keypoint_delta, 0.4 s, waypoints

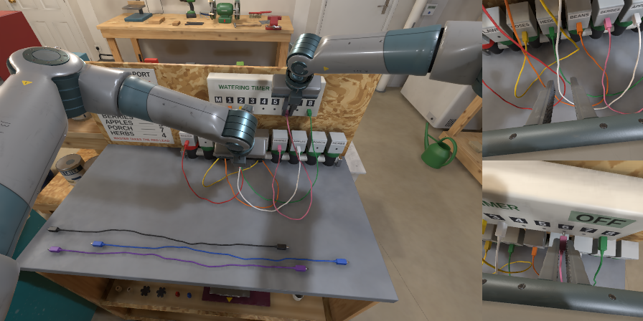R 157 401 649, 4 87 49, 100 0 -8, 13. L 4 498 499, 4 87 50, 100 0 -8, 30. Base. Head 4 44. Camera 669, 0 70 72, 100 0 0

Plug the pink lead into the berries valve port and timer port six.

R502500515511499501487500503 L500500499 B500500500 E500500
